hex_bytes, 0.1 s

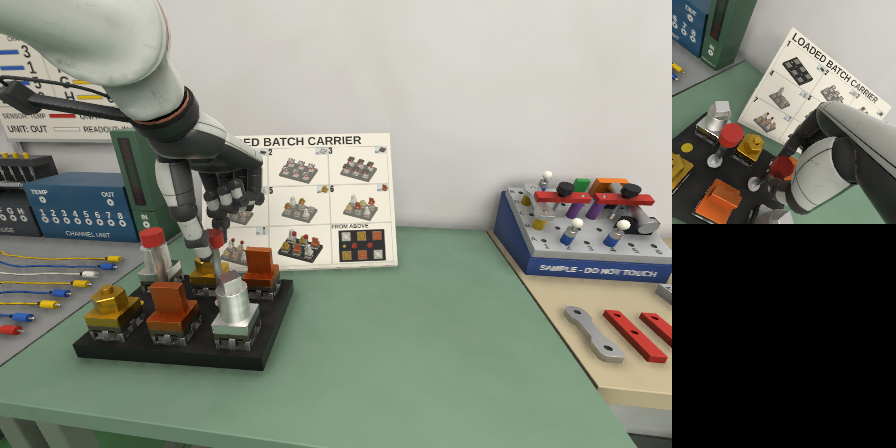R -186 205 422, 0 100 2, 10 -2 99, 16, tips 22 40 176, 22 92 178, 9 63 98, -14 59 88, -31 58 79. Base. Camera 1180, 0 40 92, 100 1 0

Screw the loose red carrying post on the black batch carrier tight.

800800800800800800DE07A381380084F7F77FF800800800800800800800800800800800800
